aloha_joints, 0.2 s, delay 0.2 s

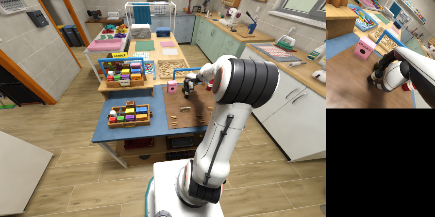R joints 19 18 105 34 28 -64, 694 -138 97, 7 0 -100, 99 8 7, 44, tips 21 34 177, 33 99 178, 9 100 178, -14 57 94, -30 56 85. Torso joints 484. Base. Camera 18 147 686, 64 -7 -76, -11 -99 0
[0.340, 0.316, 1.827, 0.592, 0.487, -1.121, 0.33, 0.021, 0.034, 0.177, 0.033, 0.099, 0.178, 0.009, 0.100, 0.178, -0.014, 0.057, 0.094, -0.030, 0.056, 0.085, 0.484, 0.000, 0.000, 0.000]

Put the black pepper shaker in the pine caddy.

[0.340, 0.316, 1.827, 0.590, 0.487, -1.119, 0.24, 0.021, 0.040, 0.177, 0.033, 0.090, 0.179, 0.009, 0.093, 0.178, -0.014, 0.057, 0.094, -0.030, 0.056, 0.085, 0.484, 0.000, 0.000, 0.000]
